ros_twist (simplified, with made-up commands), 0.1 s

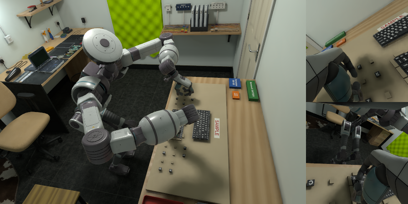R 620 -302 48, 0 -1 -100, -81 59 0, 1, tips 24 43 134, 27 72 136, 9 56 78. L 658 66 42, -1 -1 -100, -100 -7 1, 5, tips 24 -40 133, 26 -76 135, 9 -54 93. Camera 780 -1047 964, -24 72 -65, 97 21 -11

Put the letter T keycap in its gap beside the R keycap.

right_twist: {linear: {x: 0.012, y: 0.048, z: -0.002}, angular: {x: 0.00, y: 0.00, z: -0.69}}
right_gripper: {position: 0.000}
right_thumb: {thumb_x: 0.000, thumb_y: 0.000, thumb_z: 0.000}
right_index: {index_x: 0.000, index_y: 0.000, index_z: 0.000}
right_middle: {middle_x: 0.000, middle_y: 0.000, middle_z: 0.000}
left_twist: {linear: {x: 0.013, y: 0.070, z: -0.008}, angular: {x: 0.00, y: 0.00, z: 0.00}}
left_gripper: {position: 0.005}
left_thumb: {thumb_x: 0.000, thumb_y: 0.000, thumb_z: 0.000}
left_index: {index_x: 0.000, index_y: 0.000, index_z: 0.000}
left_middle: {middle_x: 0.000, middle_y: 0.000, middle_z: 0.000}
